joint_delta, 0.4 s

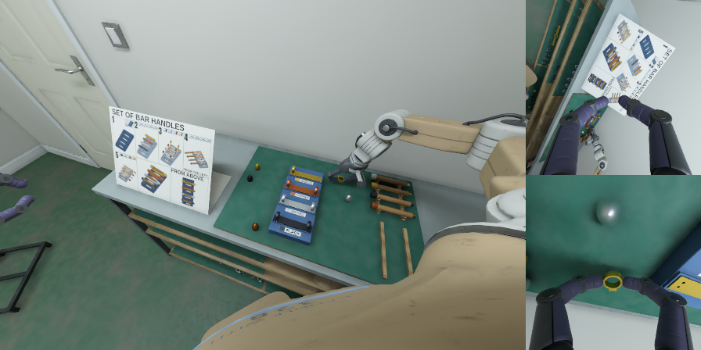R joints 52 70 -68 86 -60 -17 33, 388 -518 831, 23 -6 -97, 41 91 5, 25, tips 0 -22 130, 0 20 130. L joints 121 71 -108 119 -46 6 -46, 463 271 1130, 55 -51 -67, 77 0 64, 14, tips 0 16 146, 0 -15 147. Torso joints 545. Base. Head -26 49. Camera 89 -35 1412, 59 -29 -75, -44 -90 0

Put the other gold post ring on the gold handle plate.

R396612556545664669714485t500502499i500496499 L500500500500500500500499t500500500i500500500 B500500500
